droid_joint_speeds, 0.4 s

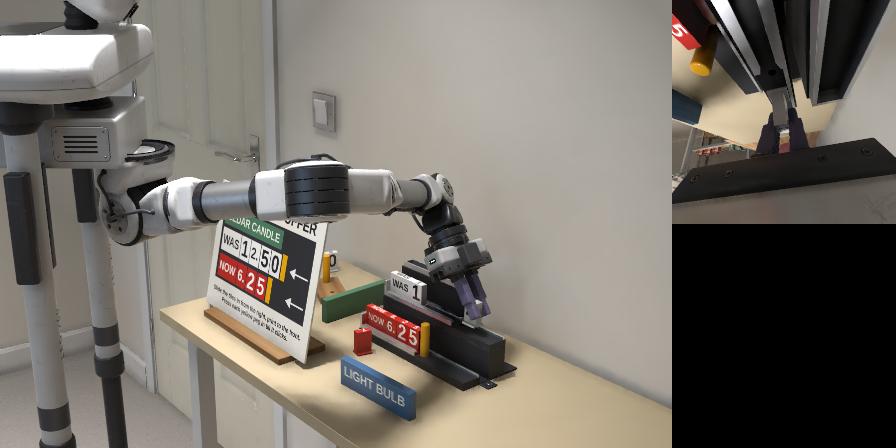R joints 34 104 -104 100 -110 91 -61, 821 25 112, 36 -46 -81, 79 62 -1, 13. Torso joints 673. Base. Camera 617 -1460 753, -3 95 -31, 100 3 0

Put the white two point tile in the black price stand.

[-0.04, -0.04, -0.04, 0.06, -0.04, 0.00, 0.09, 1.00, 0.000, 0.000, 0.000, 0.000]
